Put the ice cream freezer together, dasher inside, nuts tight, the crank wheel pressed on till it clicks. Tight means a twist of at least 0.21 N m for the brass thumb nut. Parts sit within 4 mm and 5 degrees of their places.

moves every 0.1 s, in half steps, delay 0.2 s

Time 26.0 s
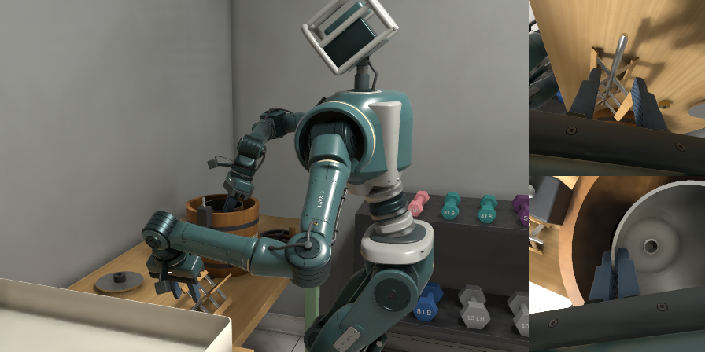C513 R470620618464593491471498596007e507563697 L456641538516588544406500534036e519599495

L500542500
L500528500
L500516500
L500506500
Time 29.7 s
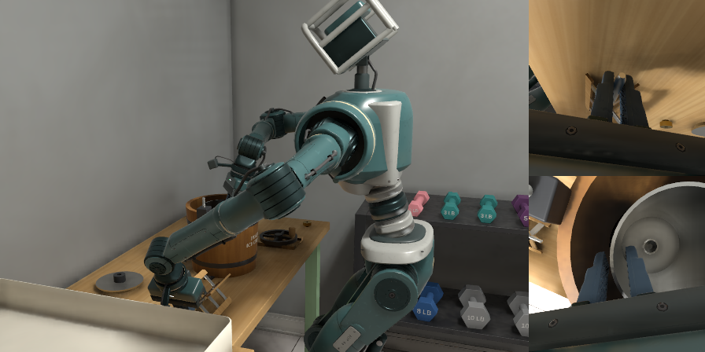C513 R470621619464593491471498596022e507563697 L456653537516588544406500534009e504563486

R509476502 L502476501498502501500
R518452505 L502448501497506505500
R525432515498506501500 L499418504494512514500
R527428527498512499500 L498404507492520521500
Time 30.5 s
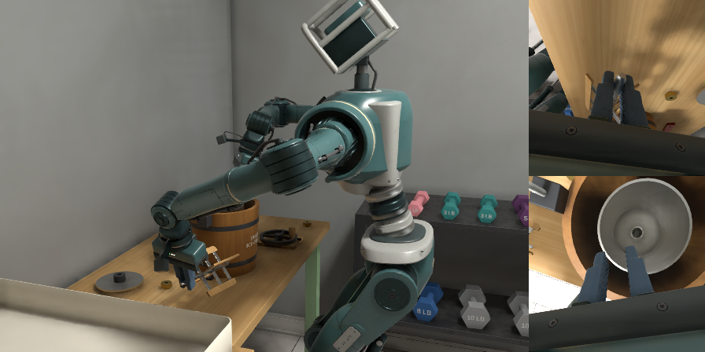C513 R477603627464593494482499598022e510555703 L456631539507594534413489549009e510551483

R525450597498528499500 L503404537489526526500
R523454599499528498500 L504410543489526526500
R523458599499530498500 L504412549489526526500
R523460599499530498500 L504416555488526524500
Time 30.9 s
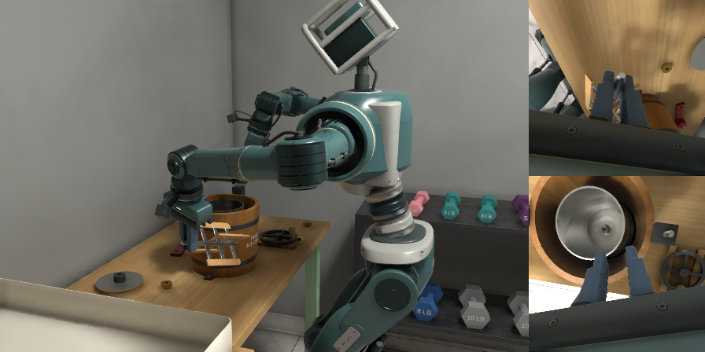C513 R482592647463593500502501600022e521548718 L456610546495597525428479566009e514549481

R522462602499528498500 L504420563488526524500
R523464604499528498500 L506424567489524526500
R523466604498528499500 L507428573489524526500
R523468604498528501500 L508432577487526527500e405518553
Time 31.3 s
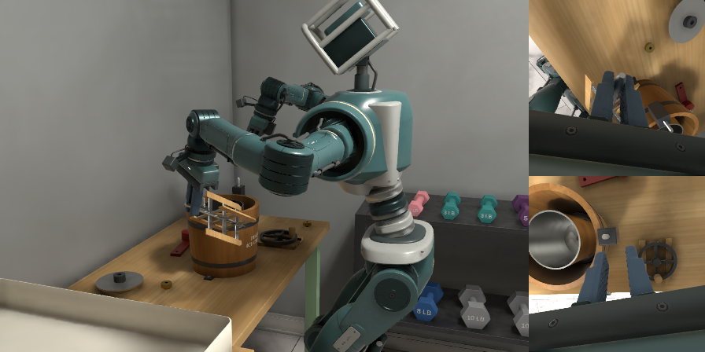C513 R486583668464593507523502597022e537545730 L457593558480596519446474580009e508552483

R521472606500528500500 L508438581487526525500e397506568
R523478606499530498500 L509442585488526524500
R524486608498530499500 L510448589488526524500
R523494604498528501500 L510450591489526526500
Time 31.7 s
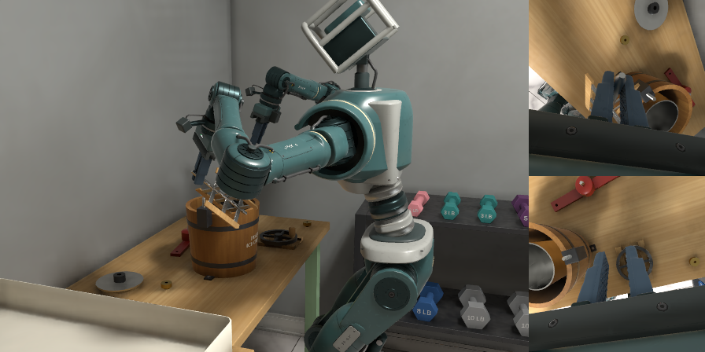C513 R491577690467593512542503591022e556545738 L458579574465593515467473591009e489556494

R518512580500522500500 L511456593487526527500e436436592
R511522551500516500500e537508504 L512460597487526527500e455408587
R505518524 L510464597488526524500e471400584
R500506508500504500500 L511470599488526524500e481406589
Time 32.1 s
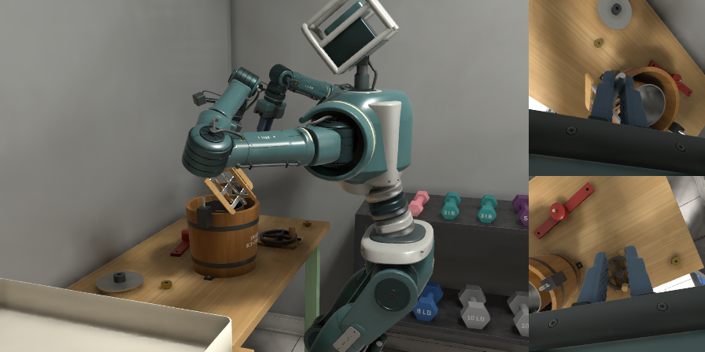C513 R496578710470594517559504581022e572549741 L461568596448584514493479598009e469544519

L511478599488526524500e494408592
L512484603489526526500e496428599
L514494602489526526500
L513506598488526524500
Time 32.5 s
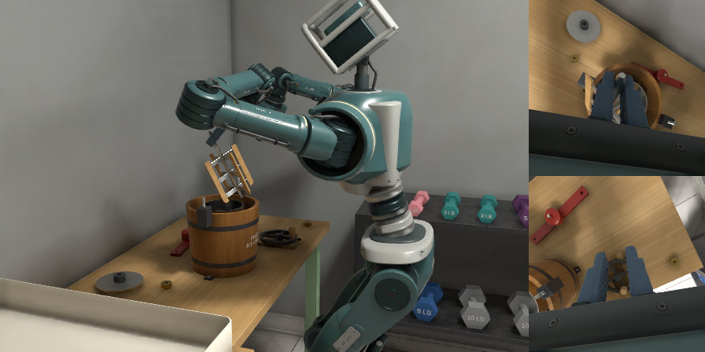C513 R496579711470594518560504580022e573548741 L463564614438576517512487599009e466530534

R500500500 L508518575489522520500
L506526546491516513500
L504520520496508507500
L502508506
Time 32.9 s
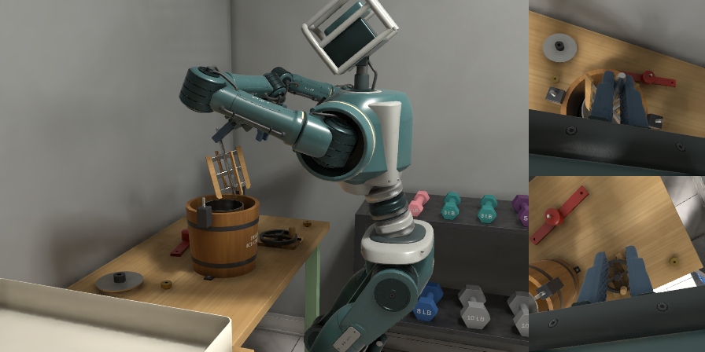C513 R496579711470594518560504580022e573548741 L465566633428566523530500595009e465524556

hold
hold
hold
L501502502505500509500
L501504504508500519500
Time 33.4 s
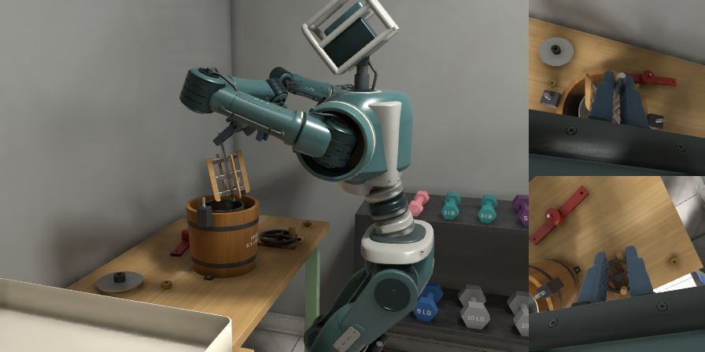C513 R496579711470594518560504580022e573548741 L465567634428565523531500595009e465524557

L503508503508500527500e509480522
L503506503508500527500e519464530
L504508501506500519500e518468524
L502510501503500510500e511480516
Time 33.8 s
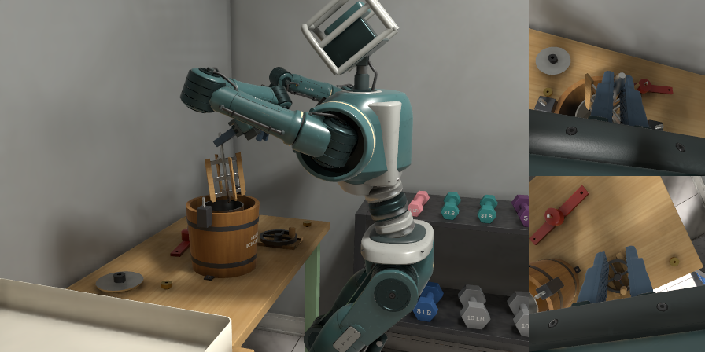C513 R496579711470594518560504580022e573548741 L465569634421556526531500595009e466523560

L502514499e507488510
L500516500e504490507
L500516500e502496508
L500520500
